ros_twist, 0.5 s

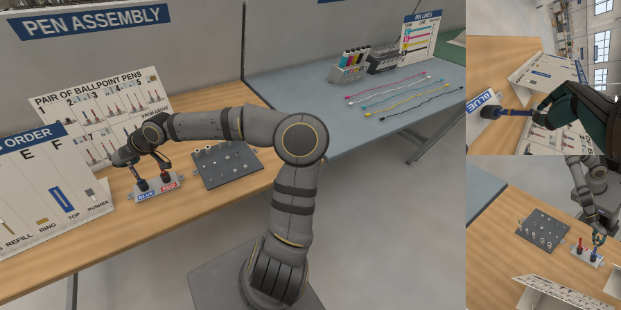R 489 241 155, 51 7 -86, 0 100 9, 2, tips 13 29 104, 13 49 105, 6 37 59. Base. Camera 11 124 614, 60 -29 -74, -44 -90 0

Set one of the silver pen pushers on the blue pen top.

twist: {linear: {x: 0.000, y: 0.000, z: 0.000}, angular: {x: 0.00, y: 0.00, z: 0.00}}
gripper: {position: 0.006}
thumb: {thumb_x: 0.000, thumb_y: -0.008, thumb_z: 0.001}
index: {index_x: 0.000, index_y: 0.008, index_z: 0.001}
middle: {middle_x: 0.000, middle_y: 0.000, middle_z: 0.000}
cmd_vel: {linear: {x: 0.000, y: 0.000}, angular: {z: 0.000}}
